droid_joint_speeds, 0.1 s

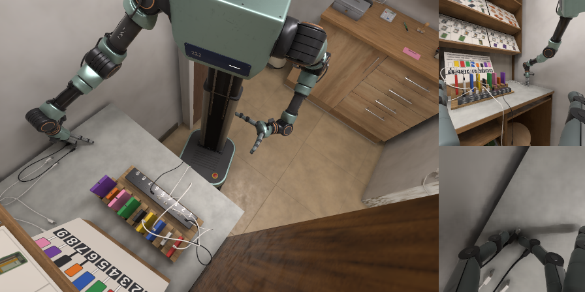R joints 21 35 47 24 -74 -127, 443 -590 880, -6 -15 -99, -27 95 -13, 57, tips 0 -13 145, 12 104 128, -12 18 147. L joints -54 22 95 147 -76 -60, 164 170 1047, 56 -80 20, -81 -58 -5, 126, tips 0 96 132, 12 -103 128, -12 -103 128. Torso joints 906. Base. Camera 666 128 1848, -44 -4 -90, -32 94 12

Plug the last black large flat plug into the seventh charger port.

[-0.03, 0.01, 0.05, 0.02, -0.01, 0.02, 0.60, 0.000, 0.000, 0.000, 0.000, 0.000, 0.000, 0.000, 0.000, 0.000, -0.01, 0.00, -0.01, 0.01, -0.01, -0.01, 0.00, 0.000, 0.000, 0.000, 0.000, 0.000, 0.000, 0.000, 0.000, 0.000, 0.000, 0.000, 0.000, 0.00]
